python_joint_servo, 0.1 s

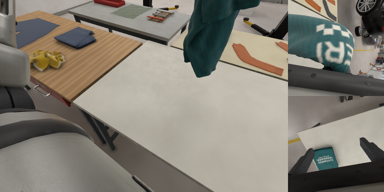R joints 14 141 16 96 -34 109 -163, 270 -340 1368, 0 0 -100, 0 100 0, 110. L joints 130 41 -78 70 120 -78 48, 499 145 1489, 53 -66 -54, -18 -70 69, 8. Torso joints 482. Base. Head 35 50. Camera 103 44 1350, 53 37 -77, 57 -82 0
right.servo_j([0.250, 2.456, 0.276, 1.672, -0.589, 1.904, -2.848])
right.gripper.move(0.110)
left.servo_j([2.277, 0.712, -1.365, 1.224, 2.099, -1.356, 0.832])
left.gripper.move(0.008)
torso.move(0.482)
base.move(0.000, 0.000, 0.000)
head.move(0.610, 0.872)

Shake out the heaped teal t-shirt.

left.servo_j([2.283, 0.630, -1.333, 1.131, 2.081, -1.299, 0.831])
left.gripper.move(0.005)
